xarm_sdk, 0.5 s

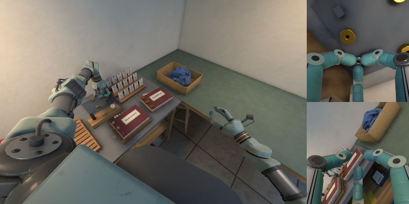R 587 -79 141, 64 77 -2, 6 -8 -99, 26, tips 0 -21 146, 18 10 146, -18 11 146. L 472 651 17, 0 0 -100, -96 29 0, 11, tips 0 14 132, 11 -6 133, -12 -7 133. Base. Head 28 48. Camera 95 38 646, 59 31 -75, 46 -89 0
right.set_servo_cartesian([587.3, -78.8, 141.3, -91.3, -5.9, -39.5])
right.set_gripper_position(155)
right.move_thumb(0.0, -21.0, 146.5)
right.move_index(18.0, 10.3, 146.3)
right.move_middle(-18.1, 11.1, 146.2)
left.set_servo_cartesian([471.5, 650.7, 17.3, 180.0, 0.0, -106.6])
left.set_gripper_position(66)
left.move_thumb(0.0, 14.2, 132.2)
left.move_index(10.9, -6.1, 132.8)
left.move_middle(-12.2, -6.8, 132.7)
base.move(0.0, 0.0, 0.0)
head.move(27.7, 48.4)

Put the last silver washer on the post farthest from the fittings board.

right.set_servo_cartesian([587.2, -79.1, 141.2, -91.3, -5.9, -39.5])
right.set_gripper_position(158)
right.move_thumb(0.0, -21.7, 145.9)
right.move_index(18.2, 10.3, 146.2)
right.move_middle(-18.2, 11.2, 146.2)
left.set_servo_cartesian([447.2, 632.0, 72.9, 179.9, 0.0, -106.9])
left.set_gripper_position(0)
left.move_thumb(0.0, 11.9, 130.7)
left.move_index(6.7, -3.9, 129.7)
left.move_middle(-7.1, -4.1, 129.5)
head.move(27.6, 48.4)
